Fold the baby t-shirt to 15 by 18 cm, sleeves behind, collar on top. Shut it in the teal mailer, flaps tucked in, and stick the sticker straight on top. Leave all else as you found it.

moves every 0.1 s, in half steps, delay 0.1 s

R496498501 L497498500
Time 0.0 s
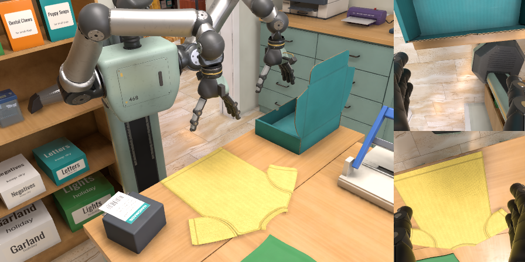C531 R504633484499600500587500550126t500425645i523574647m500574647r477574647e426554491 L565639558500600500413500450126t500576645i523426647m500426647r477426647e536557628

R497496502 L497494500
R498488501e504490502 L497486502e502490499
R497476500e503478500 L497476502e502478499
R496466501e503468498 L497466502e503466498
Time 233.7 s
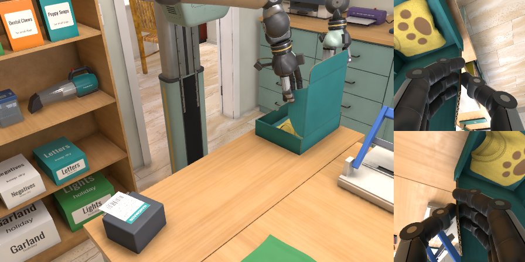C531 R566624497523597489544499590000t500489644i523501645m500506646r477506647e477537505 L616623539508597475596500529000t500509645i523498645m500493647r477492647e622535627

R505500514500534500500 L485498496500468500500
R505500514500532500500 L485498496500468500500
R507500512500532500500 L486498495500468500500
R508500511500532500500e535492514 L487498492500468500500e484496472
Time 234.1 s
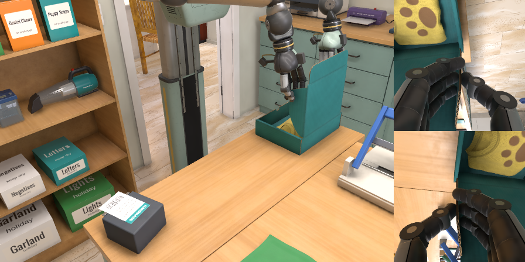C531 R567624499521597484562499578000t500489644i523501645m500506646r477505647e481538506 L613623538513597478587500549000t500509645i523498645m500493647r477492647e620536624

R508500511500532500500e536484515 L487498492500468500500
R508500511500532500500e534488515 L487496492500468500500
R507500510500532500500t500508496m500496499r500496498e535488516 L490498493500470500500e478490467
R509500508500530500500e536484518 L490498493500472500500e474476469
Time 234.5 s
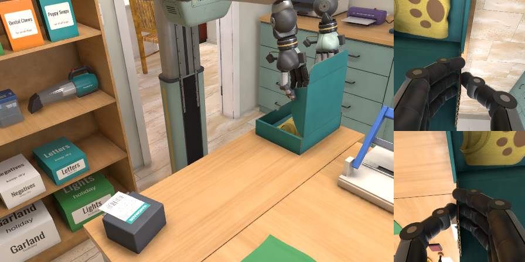C531 R569624501516597480579499561000t500489644i523501645m500506646r477505646e487535508 L611623536517597481573500569000t500509645i523498645m500493647r477492647e617535618

R508500507500526500500e534482519 L491496494500474500500e474478469
R508500507500524500500e532482519 L494496495500476500500e478488474
R506498505500522500500e528490517 L494498495500478500500e480492477
R506498505500518500500e524500512 L494498495500480500500e480496477
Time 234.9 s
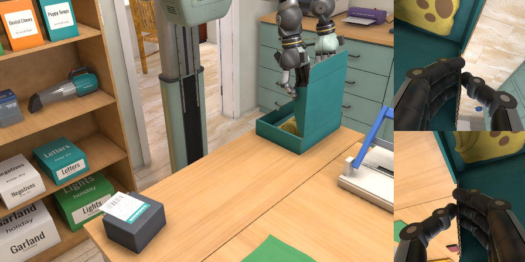C531 R571624502512597477590499543000t500490644i523501645m500506647r477506646e493531512 L609623534521597485558500582000t500509645i523498645m500493647r477492647e612531613

R504500505500512500500 L496498498500488500500e488502484
hold
hold
hold
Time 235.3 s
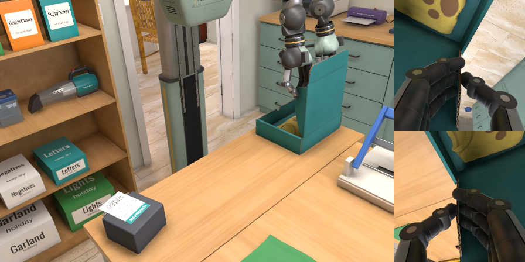C531 R572624503509597476594500535000t500490644i523501645m500506647r477506646e496531514 L609623533522597487550500587000t500509645i523498645m500492647r477493647e610530610

hold
hold
L498496501
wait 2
R497498500t500506498r500496499 L498496501499498498500t500493497r500504498e494492495
Rt500503499m500498499r500498499e506492505 L500496503t500497499m500502499r500502499e491490492
R496498498501498502500t500499500m500501500r500501500 L498498504502500499500t500501500m500499500r500500499
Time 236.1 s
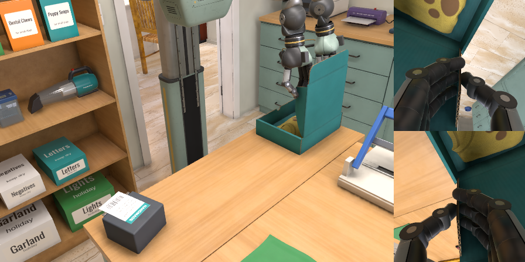C531 R572624503509597476594500535000t500490644i523501645m500506647r477506647e496530514 L609622533523596487550500587000t500509645i523498645m500492647r477492647e610529610

R497500500500496500500t500500499m500501500r500500499 L498498504500502500500r500501500
R496500501500494500500i500501500r500500499 L499498506500506500500i500499500r500500499
R496500501500492500500t500501500r500499500 L499498506500508500500r500501500
R494498499500490500500t500499500i500502500m500501500r500501500 L501498504500510500500t500500499i500498500m500498500r500499500
